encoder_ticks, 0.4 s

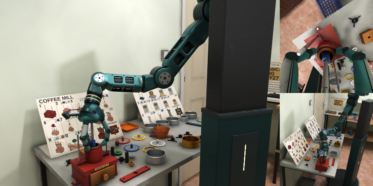R joints -86 32 63 35 -75 119, 56 515 139, 0 0 -100, 81 -58 0, 62, tips 0 -39 152, 34 20 153, -34 20 153. Torso joints 795. Base. Camera -766 576 481, 94 -29 -18, -30 -95 -2
1071,2414,2768,2442,1196,3398,62,0,-39,152,34,20,153,-34,20,153,795,0,0,2048

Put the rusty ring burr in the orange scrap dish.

1071,2416,2765,2443,1197,3397,32,0,-29,151,23,13,151,-22,13,151,795,0,0,2048
